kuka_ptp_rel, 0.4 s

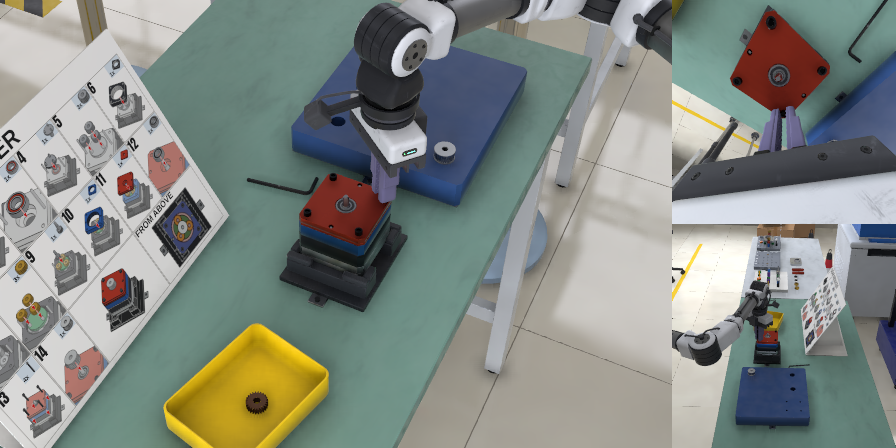R joints 27 94 -79 105 97 -100 -162, 679 209 118, -1 1 -100, 87 -50 -1, 8. Torso joints 613. Camera 203 979 1024, 39 -55 -73, -81 -59 1

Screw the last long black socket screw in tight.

PTP_REL {A1 0.59, A2 2.35, A3 -1.94, A4 0.28, A5 1.51, A6 2.72, A7 43.07}
GRIP(0.4)
